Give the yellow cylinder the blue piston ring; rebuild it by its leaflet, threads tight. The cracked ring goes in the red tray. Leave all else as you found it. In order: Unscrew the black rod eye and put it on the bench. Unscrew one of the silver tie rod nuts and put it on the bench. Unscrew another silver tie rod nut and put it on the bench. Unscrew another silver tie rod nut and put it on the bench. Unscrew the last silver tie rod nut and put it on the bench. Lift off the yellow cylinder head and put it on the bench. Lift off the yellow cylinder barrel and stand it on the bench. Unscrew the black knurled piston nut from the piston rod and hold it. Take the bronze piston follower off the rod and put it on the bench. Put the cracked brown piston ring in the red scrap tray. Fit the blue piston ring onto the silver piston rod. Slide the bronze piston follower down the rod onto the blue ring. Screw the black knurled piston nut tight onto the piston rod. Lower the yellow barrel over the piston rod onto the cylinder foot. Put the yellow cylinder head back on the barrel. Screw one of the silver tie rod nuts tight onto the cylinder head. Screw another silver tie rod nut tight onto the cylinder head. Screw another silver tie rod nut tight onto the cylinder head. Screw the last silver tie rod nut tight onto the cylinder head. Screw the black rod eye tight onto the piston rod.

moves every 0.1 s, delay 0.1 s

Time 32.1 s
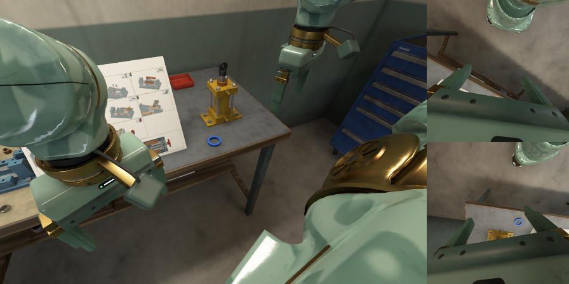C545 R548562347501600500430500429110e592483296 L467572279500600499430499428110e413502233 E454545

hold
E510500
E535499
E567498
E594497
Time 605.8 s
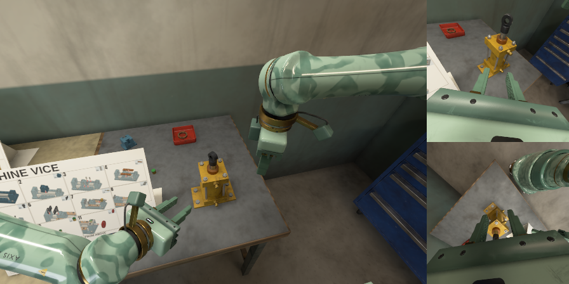C544 R535587316499600501478501402042e606526301 L480614306547549573584499446036e389554272 E487544

R521500486500490499500
R511500493499495499500
hold
hold
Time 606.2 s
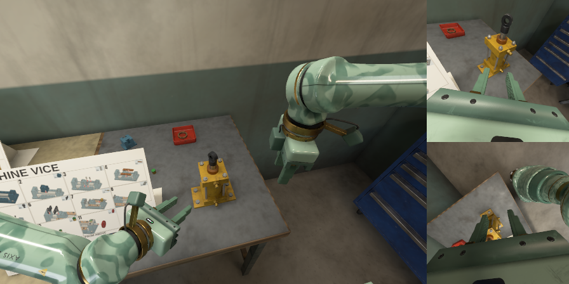C544 R541587312499600501487501401042e611528297 L480614306547549573584499446036e389554272 E487544

hold
R500500499
hold
hold
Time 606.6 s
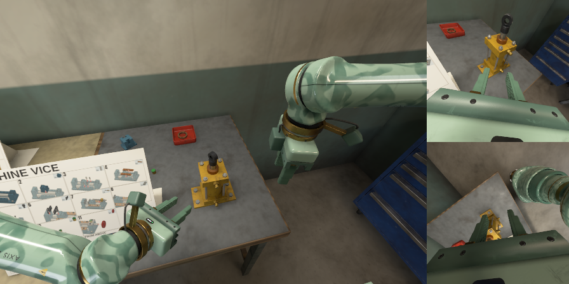C544 R541587312499600500487500401042e611528297 L480614306547549573584499446036e389554272 E487544

hold
hold
hold
hold
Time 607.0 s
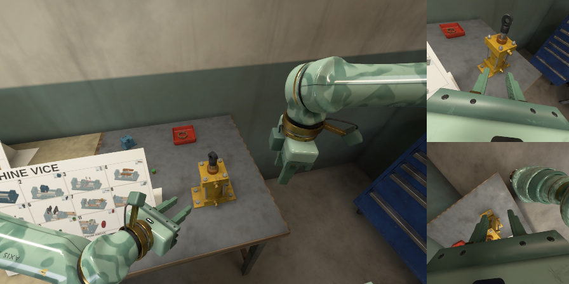C544 R541587312499600500487500401042e611528297 L480614306547549573584499446036e389554272 E487544

done
